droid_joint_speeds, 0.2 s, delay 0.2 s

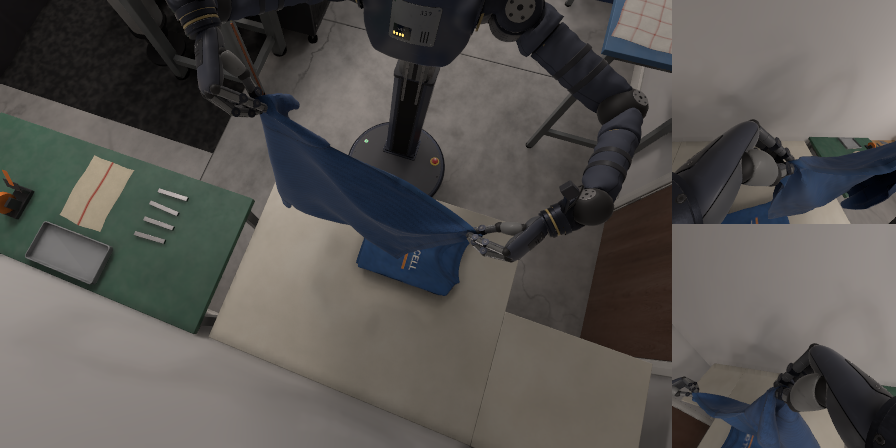R joints 105 43 -51 81 93 -85 62, 572 -166 1621, 2 71 -71, 100 -3 -1, 0, tips 13 41 124, 21 50 126, 1 51 126, -12 47 122, -27 49 109. L joints 59 67 -45 88 120 -53 25, 595 288 1365, -3 -86 -50, -100 3 0, 0, tips 15 -40 125, 22 -53 126, 5 -49 126, -13 -47 122, -28 -49 109. Torso joints 931. Base. Camera 862 130 2196, -22 -16 -96, -35 93 -8

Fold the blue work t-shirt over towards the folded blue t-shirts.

[-0.13, 0.12, 0.03, 0.12, 0.04, 0.07, -0.06, 1.00, 0.000, 0.000, 0.000, 0.000, 0.000, 0.000, 0.000, 0.000, 0.000, 0.000, 0.000, 0.000, 0.000, 0.000, 0.000, 0.44, 0.00, 0.04, -0.12, -0.25, -0.48, 0.23, 1.00, 0.000, 0.000, 0.000, 0.000, 0.000, 0.000, 0.000, 0.000, 0.000, 0.000, 0.000, 0.000, 0.000, 0.000, 0.000, 0.007, 0.000, 0.000, 0.00]
